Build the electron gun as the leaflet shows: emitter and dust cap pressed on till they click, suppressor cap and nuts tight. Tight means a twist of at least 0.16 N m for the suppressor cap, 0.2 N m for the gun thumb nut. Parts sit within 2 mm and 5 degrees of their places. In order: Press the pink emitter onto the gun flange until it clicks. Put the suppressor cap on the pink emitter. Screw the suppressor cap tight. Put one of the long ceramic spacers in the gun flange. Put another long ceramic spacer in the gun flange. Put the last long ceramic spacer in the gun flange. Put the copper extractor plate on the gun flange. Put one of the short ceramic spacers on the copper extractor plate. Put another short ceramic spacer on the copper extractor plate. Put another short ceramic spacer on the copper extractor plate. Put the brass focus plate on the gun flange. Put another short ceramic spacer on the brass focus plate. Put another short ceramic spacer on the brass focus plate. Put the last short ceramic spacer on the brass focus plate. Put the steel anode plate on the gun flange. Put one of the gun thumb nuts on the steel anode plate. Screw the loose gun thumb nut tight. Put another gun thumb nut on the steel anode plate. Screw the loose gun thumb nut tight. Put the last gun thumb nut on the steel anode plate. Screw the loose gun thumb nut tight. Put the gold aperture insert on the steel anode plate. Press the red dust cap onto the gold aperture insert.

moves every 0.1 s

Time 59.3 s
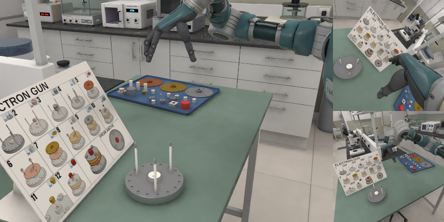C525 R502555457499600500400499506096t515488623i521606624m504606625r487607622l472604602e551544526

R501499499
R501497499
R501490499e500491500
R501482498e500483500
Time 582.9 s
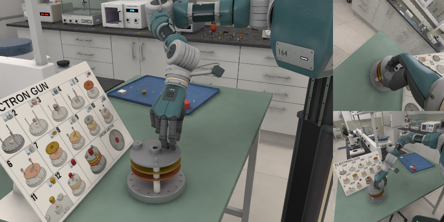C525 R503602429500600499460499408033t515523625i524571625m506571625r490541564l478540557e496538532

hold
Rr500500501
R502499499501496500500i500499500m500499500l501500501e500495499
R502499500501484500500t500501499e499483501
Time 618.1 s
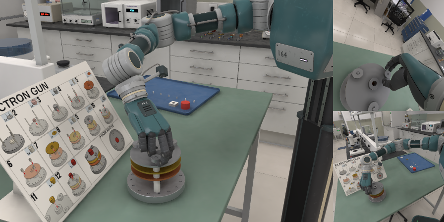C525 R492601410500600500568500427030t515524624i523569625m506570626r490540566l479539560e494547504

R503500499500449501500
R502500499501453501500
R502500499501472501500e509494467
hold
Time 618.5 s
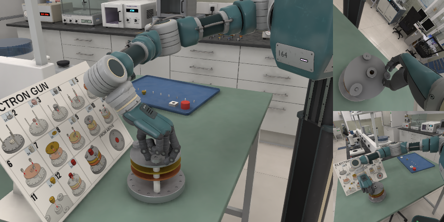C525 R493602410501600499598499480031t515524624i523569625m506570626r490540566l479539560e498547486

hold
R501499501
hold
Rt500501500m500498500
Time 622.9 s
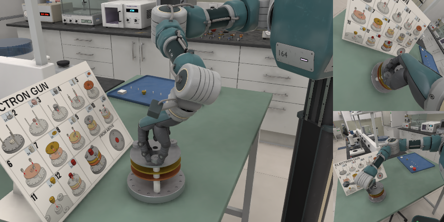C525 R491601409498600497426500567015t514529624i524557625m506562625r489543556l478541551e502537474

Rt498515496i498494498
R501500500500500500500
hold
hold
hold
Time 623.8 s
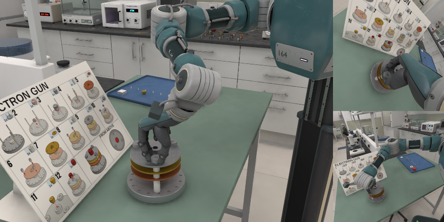C525 R491601410500600500424500565018t515529624i525560626m507563625r489543556l478541551e502537474

R507499503501497499500t498498500i499500500m500501500
R505500501500496500500t498497500i499499499m500502500
R503500500500495500500t500497500i499499499m500503500
R503500500500490500500t501495500i499505499m500505500r500498504l500499502
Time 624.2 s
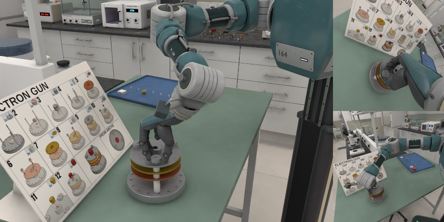C525 R492601410500600500420500560024t513526624i524564626m507565625r489543556l478541551e501536475

R502500499500482500500t501498500i499506499l501498505
R502499499500468500500t501499500i499506499m500503500r500498507l500499504e491489520
R501499500499456500500i499504499r500500504
R501499500499450500500i500501500r500500504l500500502e487487538
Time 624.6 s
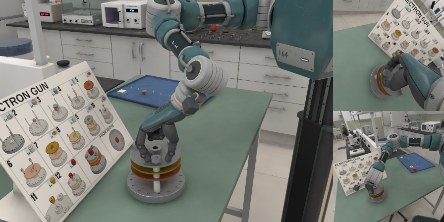C525 R493602410501600500401501511031t514524624i523571625m507569625r490541562l478540556e498533484

R501499500499449501500t501500500i500499500
R501499500499449501500r500500502e491489542
R501499500499449501500r500500502l501500502
R501499499499449500500e496494538
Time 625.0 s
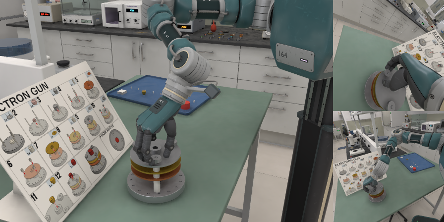C525 R493602411500600501421500438031t515524624i523570625m507569625r490541565l478540558e494528501

R501499499499451500500
R501499499499458500500r500499501l500500501e500487519
R501498499499466500500m499500500l500499501
R501498499499470500500
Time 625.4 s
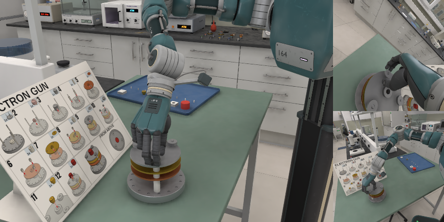C525 R493602410500600501470501405031t515524624i523570625m506570625r490540566l478539559e494523510

R500500500499471500500
R499499500499472501500
R500499499499473501500e497532505
R501500499500472500500e498541504
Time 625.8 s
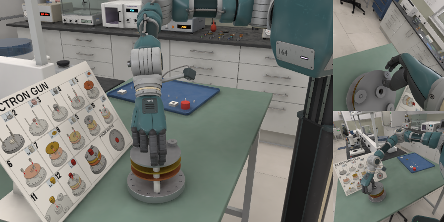C525 R492601410500600500512500401031t515524624i523570625m506570625r490540566l478539559e493528512

R501501500500467500500e501547498
R502500500500461501500e503547486
R501500501500456501500
R502501500500452501500
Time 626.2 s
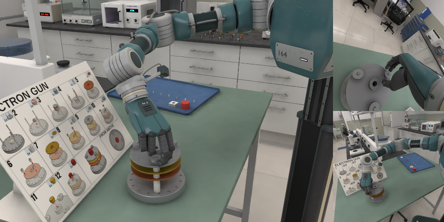C525 R492602411500600500567500425031t515524624i523570625m506570625r490540566l478539559e494546507

R502501499500450500500
R502500499500449500500e511499445
R502500499500460501500
R502499499500481501500
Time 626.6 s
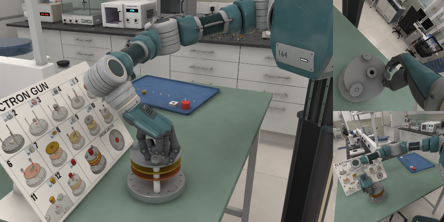C525 R493602410501600499598499480031t515524624i523570625m506570625r490540566l478539559e498547487

R501499501
hold
hold
hold
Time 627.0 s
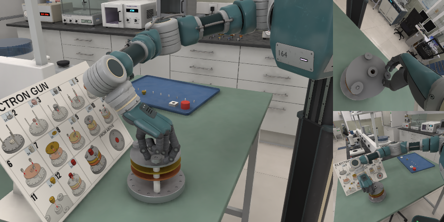C525 R492601410501600499598499481031t515524624i523570625m506570625r490540566l478539559e498547486

Rt500503500i500499501m501497500
R502500500500502501500t500505500i500497501m501495500
R501500500i500496500m500495500
R501500500500502500500t500501500i500494500m500494500
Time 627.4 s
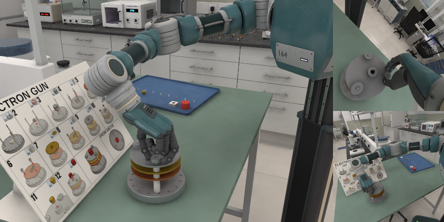C525 R492602410500600499598500479023t515527624i523566626m506565626r490540566l478539559e498547487

R502500499500504500500t500499500i500494500m500494500
R502499499500506500500i500495500m500494500
R501499500500510500500i500494500m500499500
R501500500500518500500i500494500
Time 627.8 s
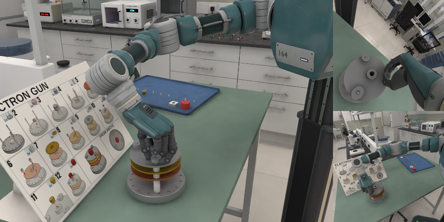C525 R493602410500600500594500466021t515526625i523560626m507562626r490540566l478539559e497547489

R500500501500532500500i500494500m500500499e492498532
R500499500500544500500t500503500i500498500m500497499
R500499500500549500500t501509498i499496498m499493498r500500499l501500499
R500499500500548500500t501515496i498493496m499490496r500500497l501500497e496489539
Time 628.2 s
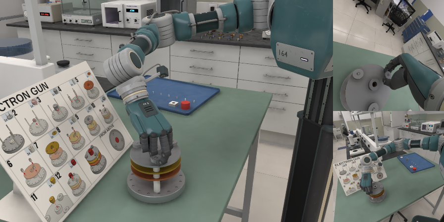C525 R493602410500600501555500416016t515530624i524558626m506563627r490540566l479539559e494546506

R500499499499543500500t502517495i498491496m499488495e496476526
R500499499499538500500t501514496r500500497
R499498500500535500500m500487495r500500497l501501497
R500498501500533500500
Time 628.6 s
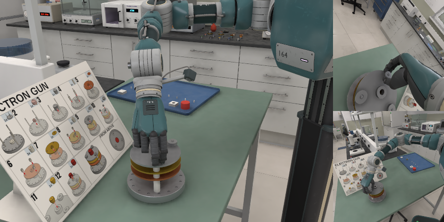C525 R493602410500600500501500400014t516531624i524557625m507563626r490540562l479539555e493536514

R500499501500533500500r500500497
R500499502500533500500r500501497l500500498
R500499502501537500500
R500499502501542500500
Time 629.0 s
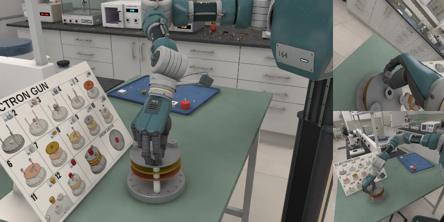C525 R493602409501600499450500413014t516532623i524557625m507564627r490541559l479540553e493533513

R501499502501546500500t500512496i498491497r500501498l500501498
R501500503502549500500e502521471
R501500503502551500500
R501500504502552500500r500501499l500501499e508514456
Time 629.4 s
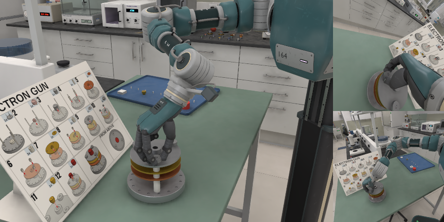C525 R492602409501600498405500469014t516532623i525558626m507564627r490541557l478541551e494540501

R502500504502552500500m498484493r500501499e510509456
R503500504502552500500e513511456
R504500505502552499500e514504458
R505500505502551498500e515486456
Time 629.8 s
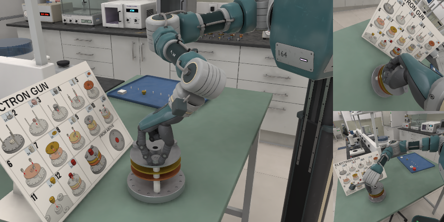C525 R491602409500600498410501544014t519532624i525558626m506562626r490542556l478541551e499543483

R505499504503540499500t495512496i497489496m500487494r499501499e513481466
R506499504502520500500e508492481
Re503500494
Rt493513496m500489495
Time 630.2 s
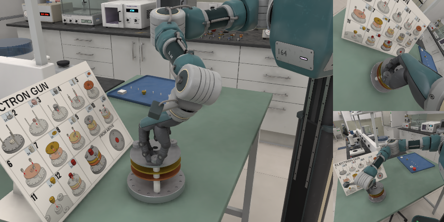C525 R491601410499600498426500567014t520531624i525558626m506561626r489543556l478542551e502538474

hold
R502499501500500500500
Rt492514495i497490496
hold
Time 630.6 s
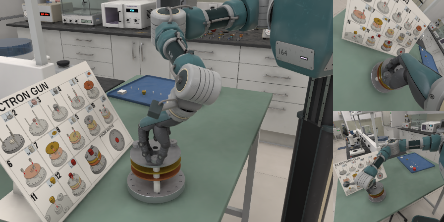C525 R491601409498600498426500567014t518530624i524557625m507562626r489543556l478542551e502538474

hold
R501500500500500500500i498493497
hold
hold
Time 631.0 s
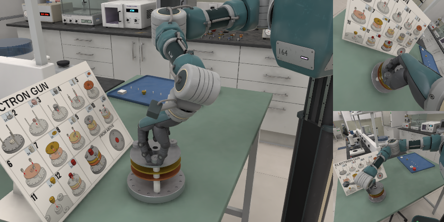C525 R490602409498600497426501567014t515530624i524556625m507562626r489543556l478542551e502538474

hold
R501500500500500500500
hold
Rt498516495i499495498
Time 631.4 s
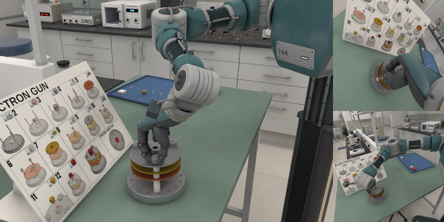C525 R490602409498600497426501568014t513530624i523555624m507562626r489543556l478542551e502539474

hold
R502499501t499513496i499497499m499491496
R505499502502498499500t500505499i500499500m500496499
R509499504503497498500t500499500i500501500m500501500e500494500
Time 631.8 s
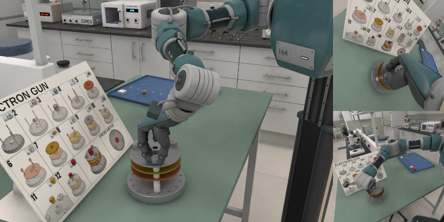C525 R491602409499600498425500566016t514530624i524557625m507563626r489543556l478542551e502538474

R509499504502496499500t499498500e500490498
Rt498498500i499500499m500501500e500491499
R505499503501497499500t499498500i498498499m500502500
R504500501501495499500t500495500i499502499m500506500r500499501l500500501
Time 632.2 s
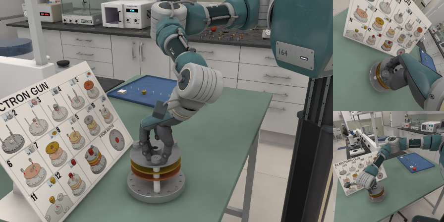C525 R492601411500600500422500563022t513527624i525563626m507565626r489543556l478542551e502535474

R503500499500489500500t501495500i499506498m500506499r500498504l500499504
R503499499500483500500t501497500i499507498r500499503l501497504
R502499500500470500500t501500500i498506499m500501499r500499507l500499504
R501499500499457501500l500500502
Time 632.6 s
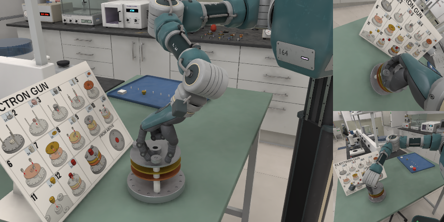C525 R493602410500600500405500531032t514524624i523570624m507570625r490541561l478540555e500533479

R500500500499450501500i500500501l501500502
R500499500500449501500r500500502l501500502
R501499500500449500500i501498501r500500502e490492543
R502499500499449500500l500500502e493491541
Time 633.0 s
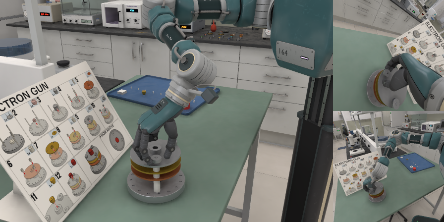C525 R492602410500600501410501456031t514524624i524570625m507569625r490541565l478540557e495529496

R502499500499449500500
R502499500499450500500r500499501e498492532
R501499499498457500500l501500501
R501499499498465500500m499499500
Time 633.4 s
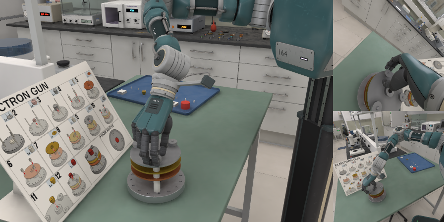C525 R493602411500600501459501409031t514524624i524569625m507570625r490540566l478539559e493525510

R500499499499469500500
R500499499499471500500
R500499499499472501500
R500500500500472501500e498525503
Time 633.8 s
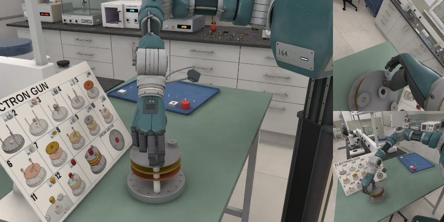C525 R492602410500600500502500400030t514524624i524569625m506569625r490540566l479539559e493525512

R501500500500471501500
R501500500499466500500e501550497
R501500500500461500500e504553488
R501502501500457501500
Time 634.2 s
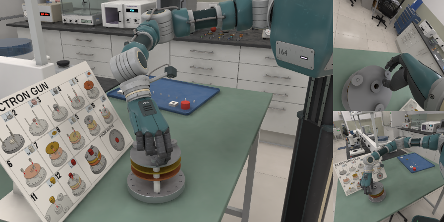C525 R492602411500600500553500415030t514524624i524569625m506569625r490540566l479539559e494543510

R502500499500453501500
R502500499500450501500
R502500499500449501500e511499445
R502500499500460501500
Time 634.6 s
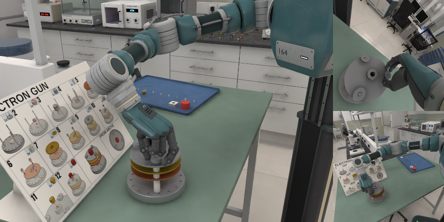C525 R492602410501600499596499472030t514524624i524569625m506569625r490540566l479539559e497547491

R502499500501481501500
R502499501501495501500
R501499501
hold
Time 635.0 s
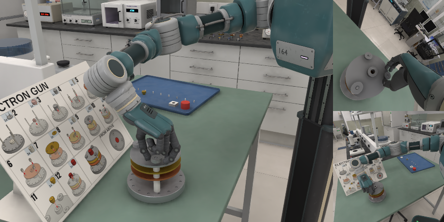C525 R492602410500600499598500481030t514524624i524569625m506569625r490540566l479539559e498547486

R501500499501501500500t501504500i500495500m501495500
R501500499501502500500
Ri500494500m500495500
R502500500500502501500t500498500i500494500m500495500
